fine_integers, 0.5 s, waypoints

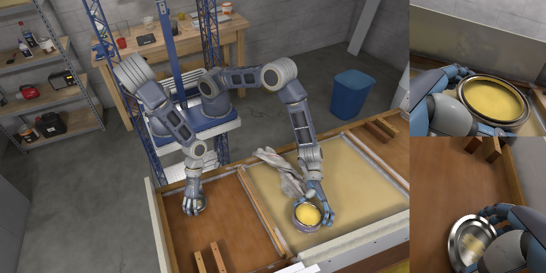R 628 -134 988, -3 8 -100, 75 -66 -8, 81, tips 9 1 106, 25 95 99, 3 103 96, -17 96 96. L 856 180 1012, 31 -84 -44, -94 -34 0, 81, tips 22 2 105, 26 -98 96, 3 -110 91, -11 -111 88. Camera 1175 -213 1842, -70 19 -69, 37 92 -12
62846,-13386,98801,-27802,-12593,-119,8060,877,51,10580,2520,9532,9861,298,10260,9605,-1739,9621,9600,85632,18045,101231,18417,-12904,11521,8060,2177,209,10481,2560,-9753,9575,322,-11046,9064,-1078,-11116,8754

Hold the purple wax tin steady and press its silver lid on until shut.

62791,-13378,98765,-27784,-12617,-86,7958,873,463,10688,2554,9337,10005,275,10055,9762,-1721,9261,9676,85636,18056,101242,18418,-12909,11532,7851,2229,-72,10534,2587,-9480,9675,328,-11059,9024,-1066,-11134,8805
